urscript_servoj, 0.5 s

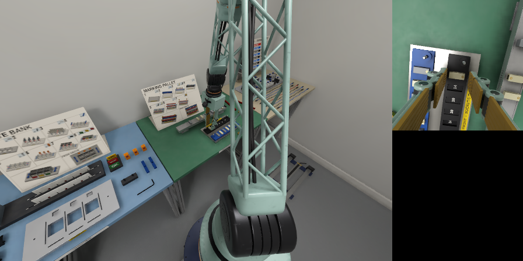R joints 32 34 125 0 21 55, 548 -327 68, 0 0 -100, 100 4 0, 45. Torso joints 146. Camera 46 162 717, 56 -41 -72, -59 -81 0
servoj([0.5630, 0.5912, 2.1788, 0.0020, 0.3701, 0.9619])
rq_move(190)
set_torso([0.146])

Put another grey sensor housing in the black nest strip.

servoj([0.4219, 0.5878, 2.0786, -0.0023, 0.4742, 1.1351])
